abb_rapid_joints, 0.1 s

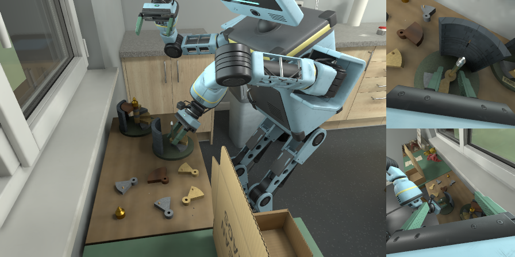R joints 98 45 -17 115 -87 94 6, 488 -208 408, 46 67 -58, 82 -57 0, 110. L joints 135 -3 -129 111 -128 71 133, 499 -4 42, 69 5 -73, 7 -100 -1, 36. Torso joints 389. Base. Camera 752 765 639, -34 -76 -56, -91 41 0
T_ROB_R: MoveAbsJ [97.9,44.8,-17.3,114.6,-86.6,93.9,6.4], vmax, fine, tool0;
T_ROB_R: g_MoveTo 110.0;
T_ROB_L: MoveAbsJ [135.4,-2.9,-129.1,110.7,-128.5,71.4,132.5], vmax, fine, tool0;
T_ROB_L: g_MoveTo 36.2;
Set_torso [389.2];
Set_base [0.0,0.0,0.0];

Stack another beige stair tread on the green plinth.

T_ROB_L: MoveAbsJ [135.5,-3.0,-128.9,110.7,-128.2,71.4,132.4], vmax, fine, tool0;
